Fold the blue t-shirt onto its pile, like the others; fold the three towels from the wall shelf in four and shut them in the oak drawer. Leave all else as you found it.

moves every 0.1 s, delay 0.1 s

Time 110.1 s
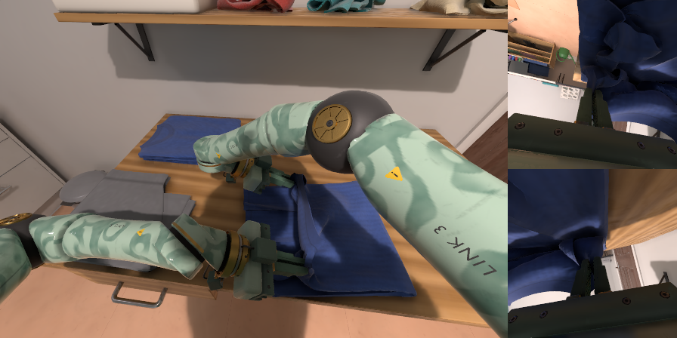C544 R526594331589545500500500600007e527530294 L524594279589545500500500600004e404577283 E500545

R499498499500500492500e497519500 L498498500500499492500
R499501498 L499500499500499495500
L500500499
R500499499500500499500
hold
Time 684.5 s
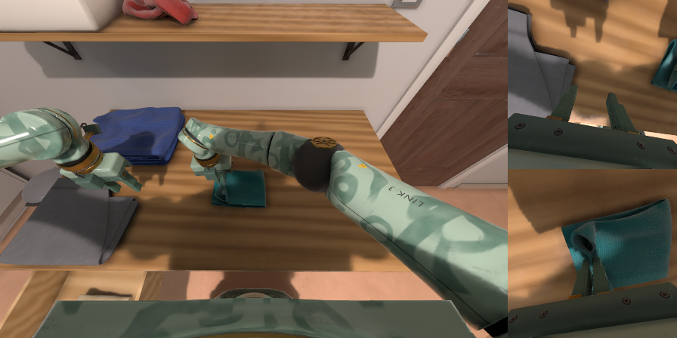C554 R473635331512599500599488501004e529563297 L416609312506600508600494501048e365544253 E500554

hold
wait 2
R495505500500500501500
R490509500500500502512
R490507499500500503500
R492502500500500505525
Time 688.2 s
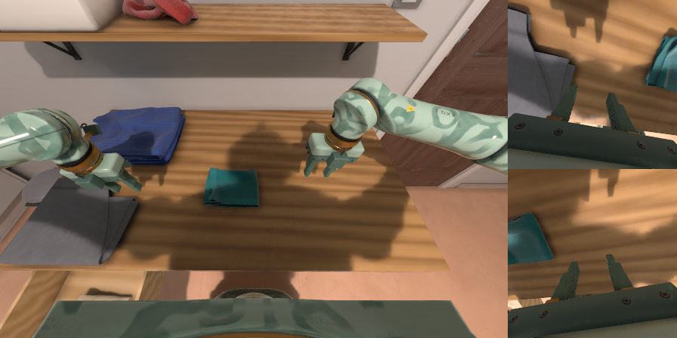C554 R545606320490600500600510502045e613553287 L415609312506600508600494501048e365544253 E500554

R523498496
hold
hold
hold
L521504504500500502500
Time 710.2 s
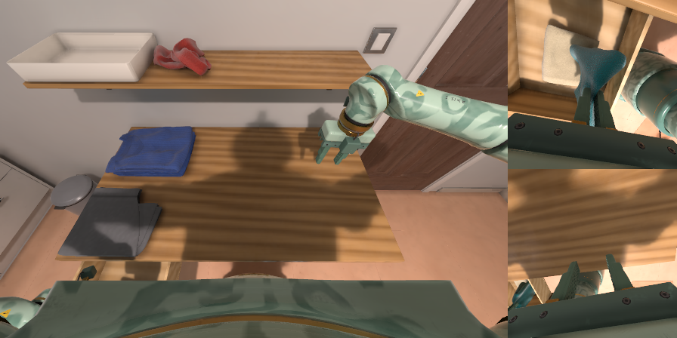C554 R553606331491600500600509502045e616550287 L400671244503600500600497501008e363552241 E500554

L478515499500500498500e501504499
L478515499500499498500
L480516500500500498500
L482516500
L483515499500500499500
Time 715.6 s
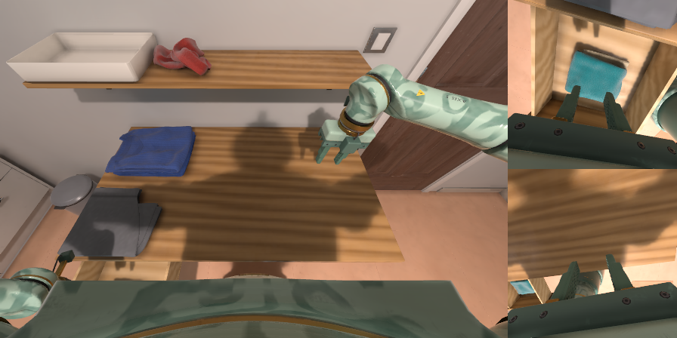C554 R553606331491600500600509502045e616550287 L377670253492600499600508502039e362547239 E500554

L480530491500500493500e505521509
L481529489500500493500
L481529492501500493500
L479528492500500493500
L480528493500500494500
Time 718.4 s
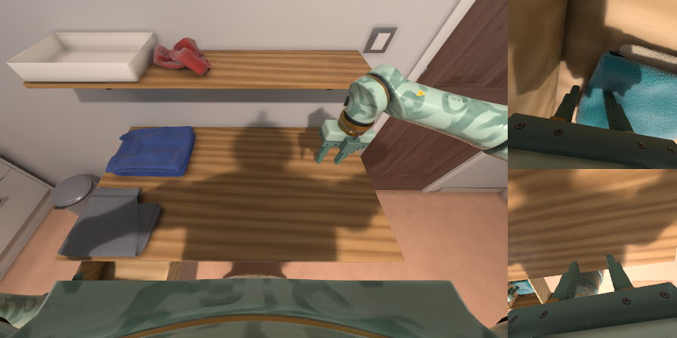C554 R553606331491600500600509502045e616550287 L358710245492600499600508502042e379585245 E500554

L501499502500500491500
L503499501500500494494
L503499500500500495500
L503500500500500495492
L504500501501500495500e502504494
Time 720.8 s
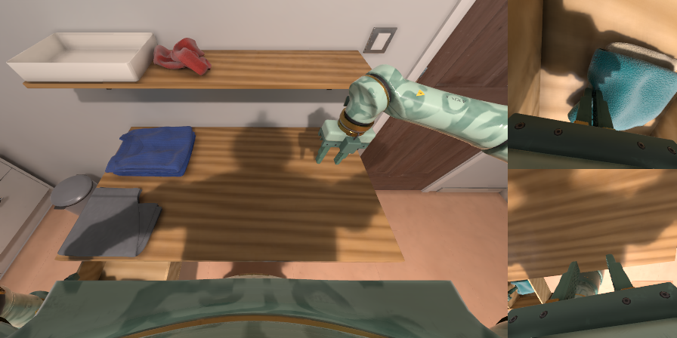C554 R553606331491600500600509502045e616550287 L362710245518598500598482501004e385592245 E500554

L502491500500500502500
L504481500500500505500
L506477500500500505500
L506479500500500504500
L504487500
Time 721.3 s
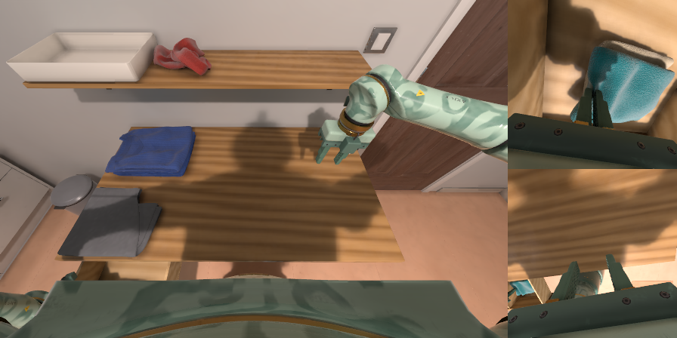C554 R553606331491600500600509502045e616550287 L364703245512599500599488501004e375579247 E500554

hold
L501500499
hold
hold
L503505500
L505510500
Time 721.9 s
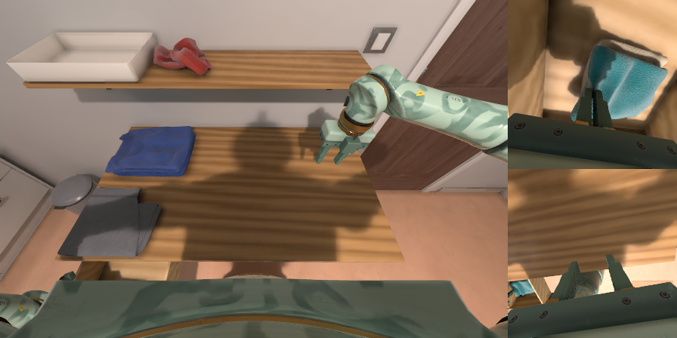C554 R553606331491600500600509502045e616550287 L364701245511599500599489501004e373575247 E500554

L506512500
L505510500500500500540
L502504499500500500540
L497499500500500499537
L497498500
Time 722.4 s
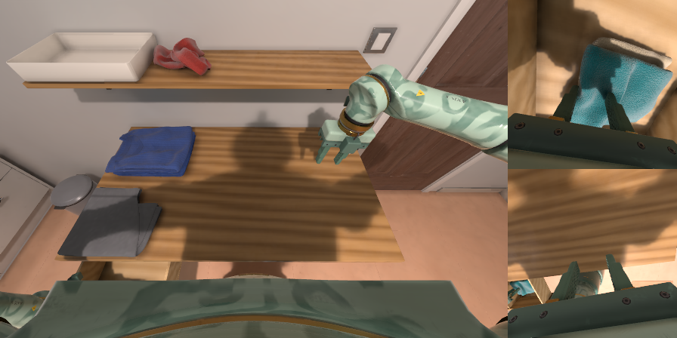C554 R553606331491600500600509502045e616550287 L366705245511599500599489501055e376580247 E500554

hold
hold
hold
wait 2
L498500500500500495527
L496501500500500492528
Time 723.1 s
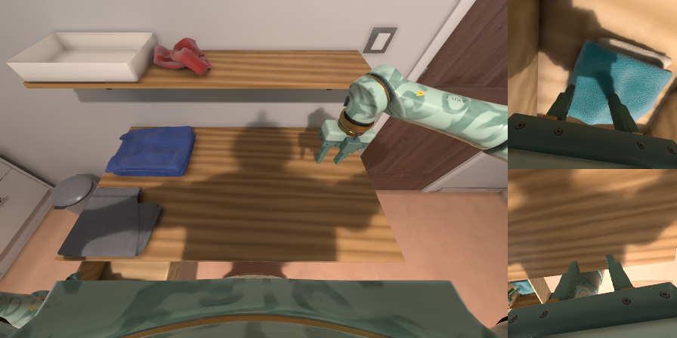C554 R553606331491600500600509502045e616550287 L366705245512599500599488501055e376580247 E500554

L497506500500500494500
L499511500501500497500
L500513499
L501512500500500499500
L501508500
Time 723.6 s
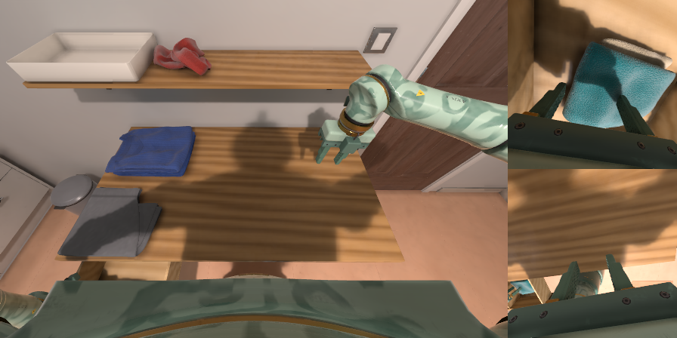C554 R553606331491600500600509502045e616550287 L365709245521598500598479501083e382589245 E500554

hold
hold
hold
hold
L500500500500500499488
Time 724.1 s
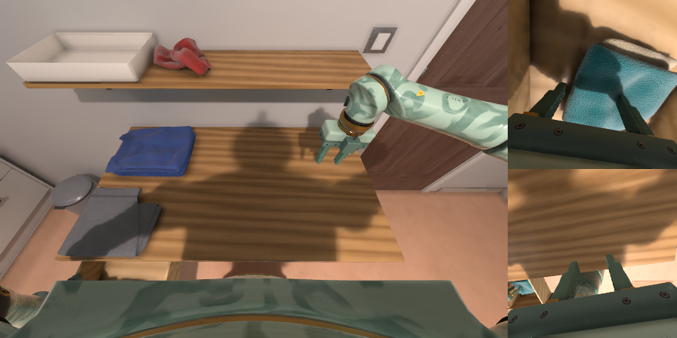C554 R553606331491600500600509502045e616550287 L365711245522598500598478501083e386593244 E500554

L501499500500500497474
hold
hold
hold
L501499500500500500490
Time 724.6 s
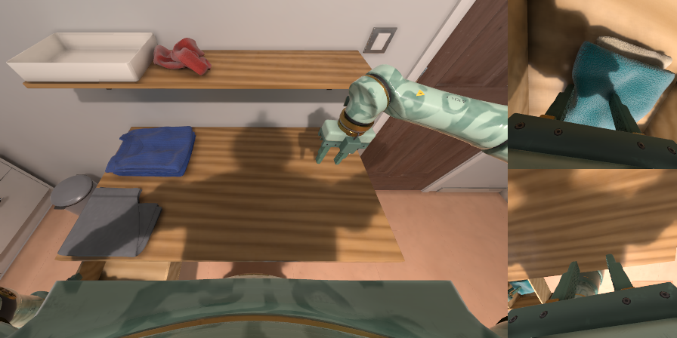C554 R553606331491600500600509502045e616550287 L365711245524597500597476501057e388595243 E500554

L501499500500500500490
L500500500500500500497
hold
hold
hold
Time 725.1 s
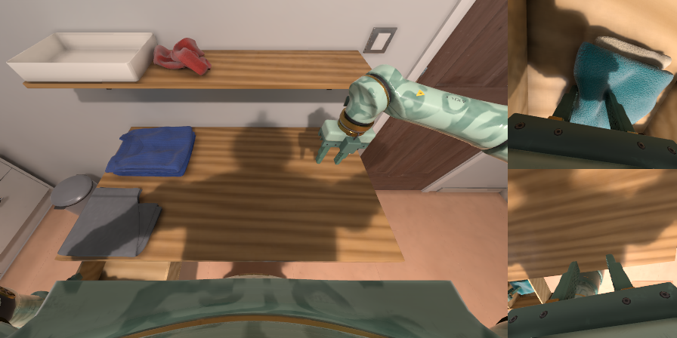C554 R553606331491600500600509502045e616550287 L365711245525597500597475501045e387594243 E500554

L500499500500500500490
L500498500500500500490
L499498500500500501490
L500499499500500503490
L501499500500500503490
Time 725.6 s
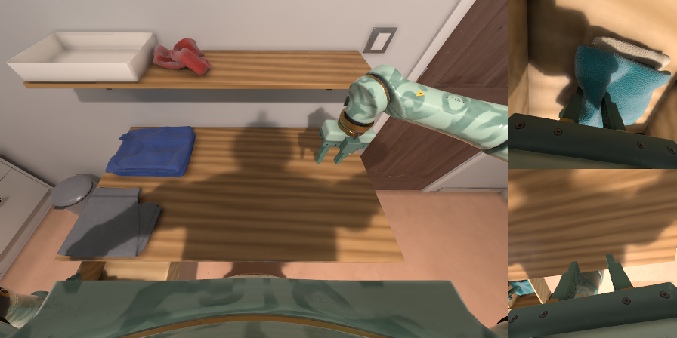C554 R553606331491600500600509502045e616550287 L365710245523597500597477501028e386593244 E500554

L501498500500500501490
L500499500500500500490
L500500500500500500490
L501500500500500500490
L500500500500500500490
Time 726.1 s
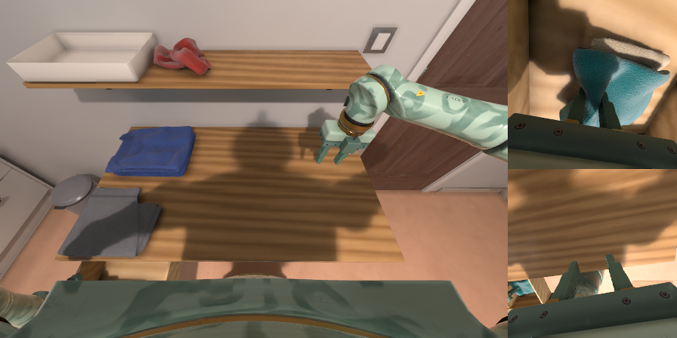C554 R553606331491600500600509502045e616550287 L366710245522598500598478501019e383590245 E500554

L500500500500500500490
L501497499500500501500
L501490500500500503500
L502485500500500504500
L503484500500500504500
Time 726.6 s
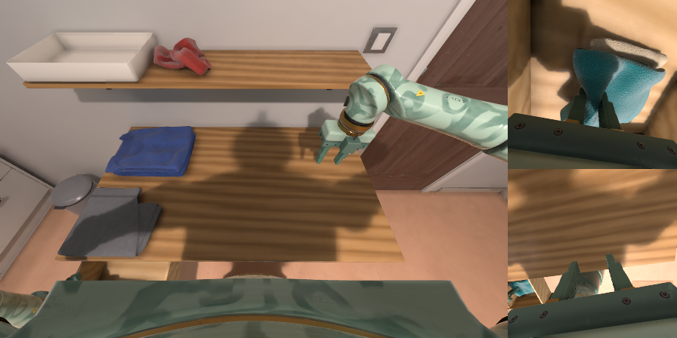C554 R553606331491600500600509502045e616550287 L366707245519598500598481501019e380586246 E500554

L503484500500500504500
L503483500500500504500
L502487499500500503500
L501494500
hold
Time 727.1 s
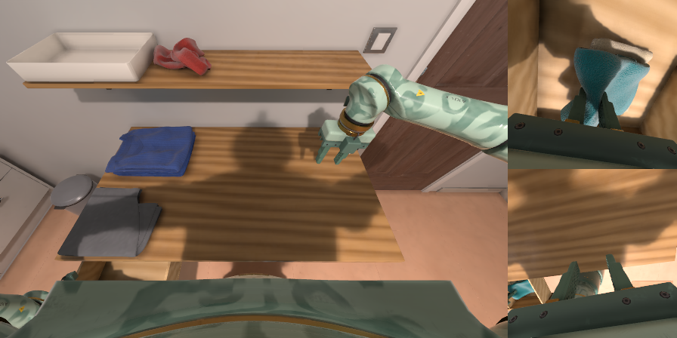C554 R553606331491600500600509502045e616550287 L367699245513599500599487501019e372574246 E500554

hold
hold
hold
L506490499500499502500
L511480499500499504500
L513476500500500504500
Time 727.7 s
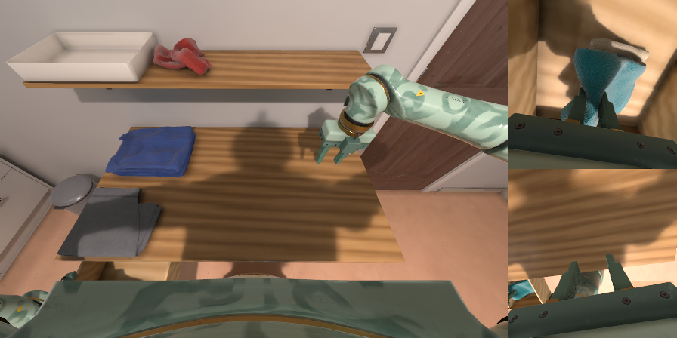C554 R553606331491600500600509502045e616550287 L369697245511599500599489502019e371571245 E500554

L514477501500500503500
L513477500500500503500
L513478500500500503500
L516480500
L519483500500500502500
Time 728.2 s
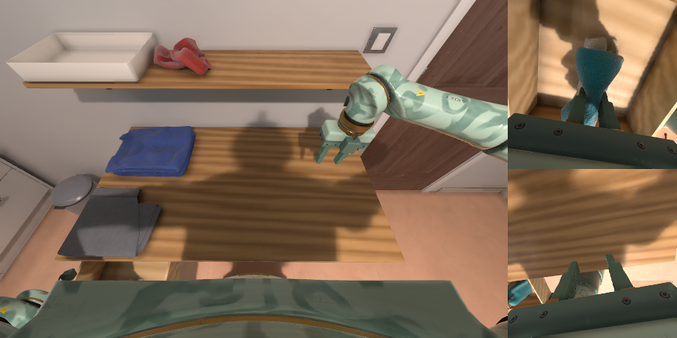C554 R553606331491600500600509502045e616550287 L377684245505600500600495502018e365559242 E500554

L520484500
L520484500500500502500
L520484500500500502500
L520484500500500502500
L520484501
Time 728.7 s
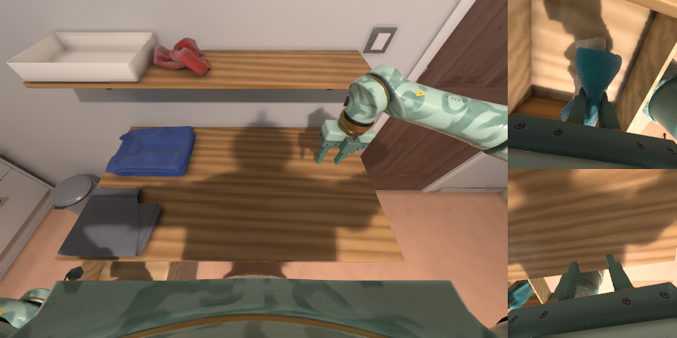C554 R553606331491600500600509502045e616550287 L388675245502600500600498502018e363553239 E500554

L518486500500500502500
L511491499
hold
hold
hold
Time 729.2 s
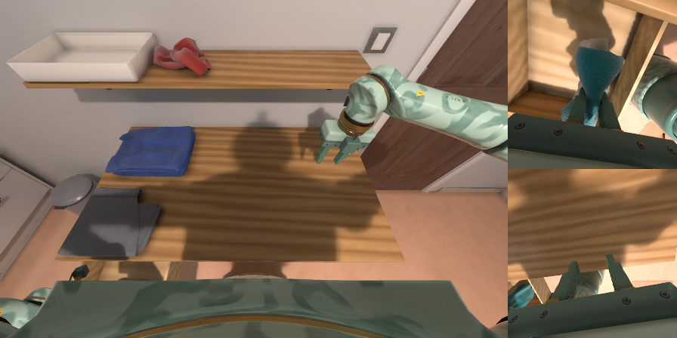C554 R553606331491600500600509502045e616550287 L394671245500600500600500502018e363551238 E500554

hold
hold
hold
hold
hold
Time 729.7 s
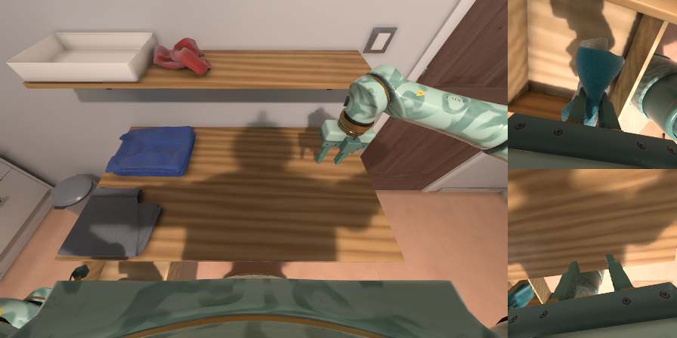C554 R553606331491600500600509502045e616550287 L394671245500600500600500502018e363551238 E500554

hold
hold
hold
hold
hold
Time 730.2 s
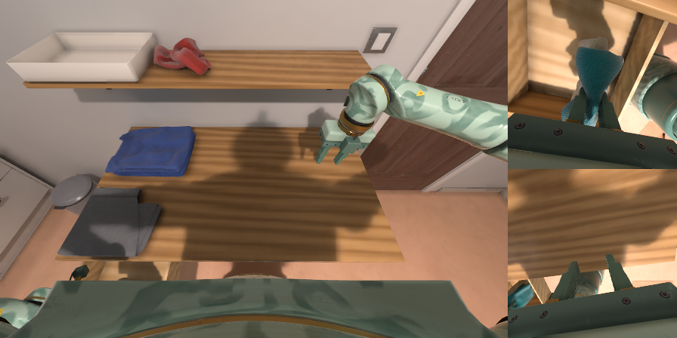C554 R553606331491600500600509502045e616550287 L394671245500600500600500502018e363551238 E500554

hold
hold
hold
hold
hold
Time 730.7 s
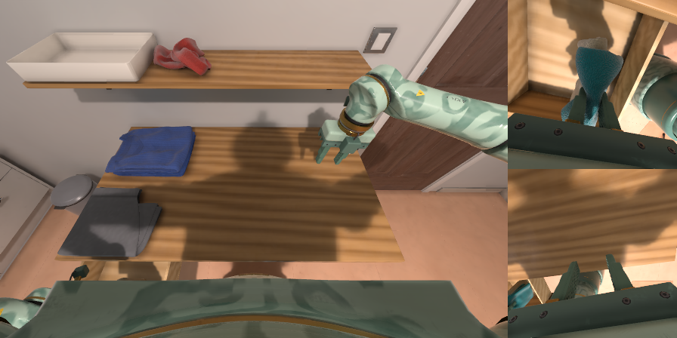C554 R553606331491600500600509502045e616550287 L394671245500600500600500502018e363551238 E500554

hold
hold
hold
hold
hold
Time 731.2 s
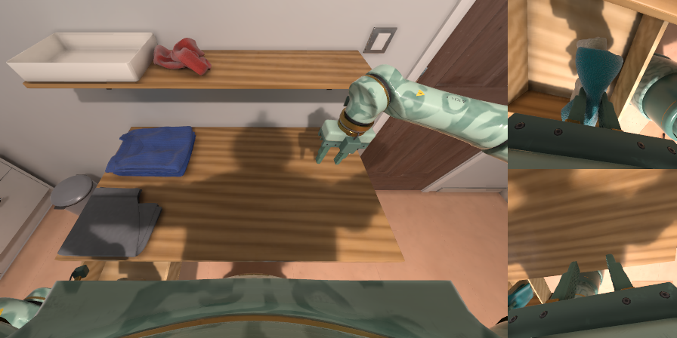C554 R553606331491600500600509502045e616550287 L394671245500600500600500502018e363551238 E500554

hold
hold
hold
hold
hold
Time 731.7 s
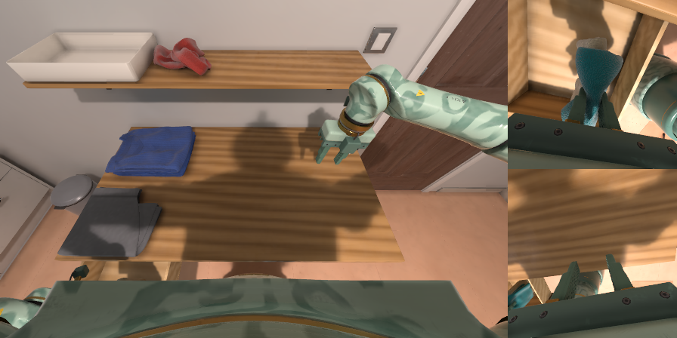C554 R553606331491600500600509502045e616550287 L394671245500600500600500502018e363551238 E500554

hold
hold
L502500500
L508502500
L515504500
L518505500
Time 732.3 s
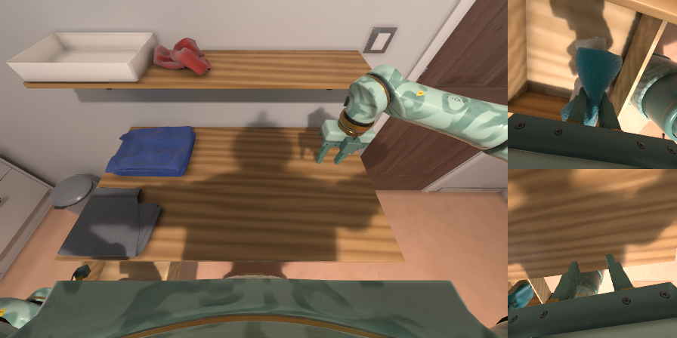C554 R553606331491600500600509502045e616550287 L395671245500600500600500502018e363552239 E500554

L519505501
L519505501
L518505500
L511509499500500499500
L503512499
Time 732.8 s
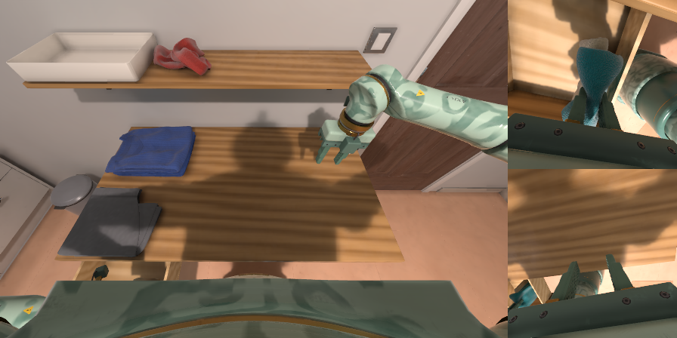C554 R553606331491600500600509502045e616550287 L405674246500600500600500502018e365559242 E500554

L499514500500500498500
L497514500
L490511499500500499500
L484507499500500499500
L480506500500500499500
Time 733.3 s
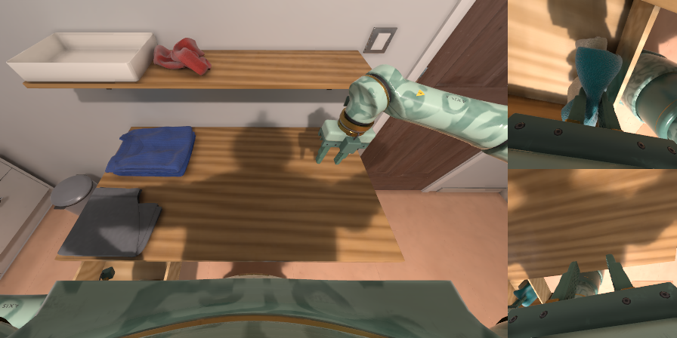C554 R553606331491600500600509502045e616550287 L404682245503600500600497502018e367564243 E500554

L479506500500500499500
L479506500500500499500
L480507500500500499500
L480510499500500499500
L481513499500500498500
